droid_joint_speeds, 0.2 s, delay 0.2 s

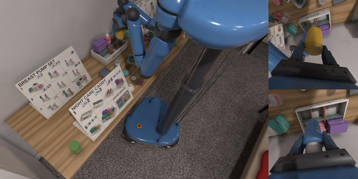R joints -14 23 92 -3 -103 13, 591 -98 251, 21 0 -98, 0 100 0, 60. L joints -25 5 140 2 -109 -4, 449 36 387, 51 -28 -81, 50 87 2, 57. Torso joints 845. Base. Camera -120 815 1131, 25 -49 -83, -81 -58 10

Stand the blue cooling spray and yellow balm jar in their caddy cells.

[0.18, 0.25, -0.56, 0.03, 0.31, -0.16, 0.43, 0.02, -0.01, 0.01, 0.02, 0.00, -0.01, 0.46, 0.000, 0.000, 0.002, 0.00]
